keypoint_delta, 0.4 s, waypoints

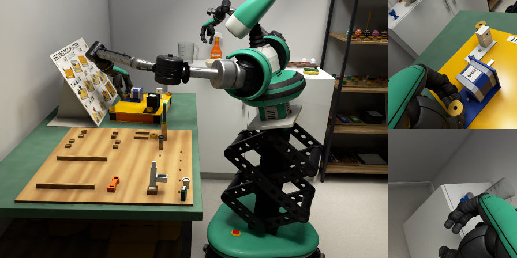R 88 325 2099, 0 100 0, -69 0 72, 26, tips 15 26 124, 24 68 125, 7 67 125, -10 40 66, -22 39 59. L -278 463 1484, 15 99 -8, -48 0 -88, 17, tips 16 -30 124, 24 -63 125, 6 -62 125, -10 -43 57, -22 -41 51. Base. Camera 1378, 1 38 92, 100 -3 0

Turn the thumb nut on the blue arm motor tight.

R500500501500500499500500499t500500500r500500500l500500500 L496500490527499511487500529t500503500i500498501m500499500r501501500l500500499 B500500500
